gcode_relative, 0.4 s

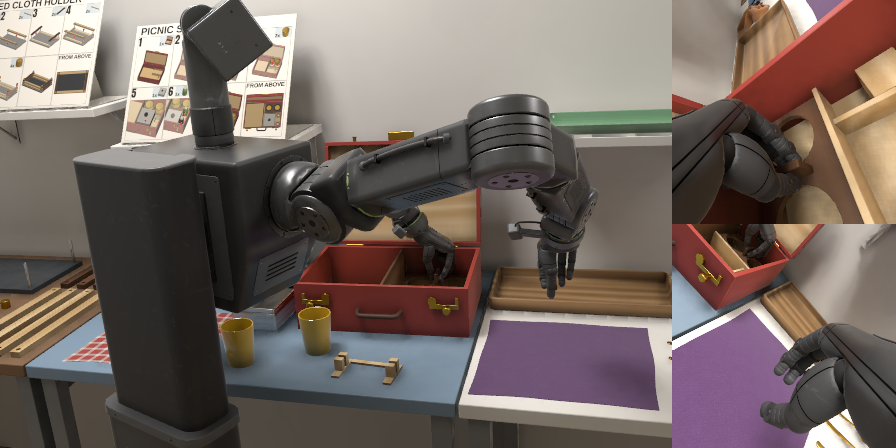R 384 -409 972, 0 0 -100, 86 51 0, 27, tips 13 19 104, 18 59 105, 4 59 105, -11 59 102, -23 61 92. L 595 -69 857, 0 3 -100, -59 81 2, 3, tips 7 -25 105, 19 -39 103, 6 -43 104, -8 -36 47, -18 -35 43. Base. Camera -725 -876 1468, 74 61 -29, 61 -78 -8

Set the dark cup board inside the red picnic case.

T1 G91 G1 X0.0 Y0.0 Z0.0 A0.0 B0.0 C0.0 S27.3
T2 G91 G1 X0.0 Y0.0 Z0.0 A0.0 B0.0 C0.0 S12.3
T2 M100 (thumb) -0.8 8.3 0.7
T2 M100 (index) 0.6 -7.7 1.1
T2 M100 (middle) 0.1 -8.5 1.1
